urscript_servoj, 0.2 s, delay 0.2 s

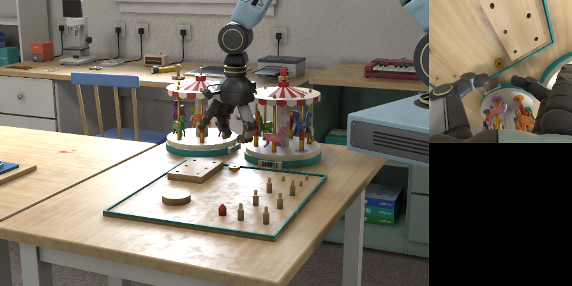R joints 1 33 16 119 -23 28 44, 620 118 100, 5 -2 -100, 98 -20 5, 41, tips 0 -34 158, 30 122 159, 0 30 160, -30 123 159. Torso joints 482. Base. Camera -646 1410 575, 70 -67 -26, -70 -72 -1
servoj([0.0184, 0.5809, 0.2870, 2.0811, -0.3937, 0.4888, 0.7682])
rq_move(186)
set_thumb([0.000, -0.034, 0.158])
set_index([0.030, 0.122, 0.159])
set_middle([0.000, 0.030, 0.160])
set_ring([-0.030, 0.123, 0.159])
set_torso([0.482])
set_base([0.000, 0.000, 0.0000])

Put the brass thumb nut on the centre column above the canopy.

servoj([-0.0261, 0.6485, 0.2327, 2.0827, -0.4230, 0.4107, 0.7981])
rq_move(185)
set_thumb([0.000, -0.034, 0.157])
set_index([0.030, 0.125, 0.156])
set_middle([0.000, 0.031, 0.160])
set_ring([-0.030, 0.125, 0.157])
set_base([0.000, 0.000, -0.0001])
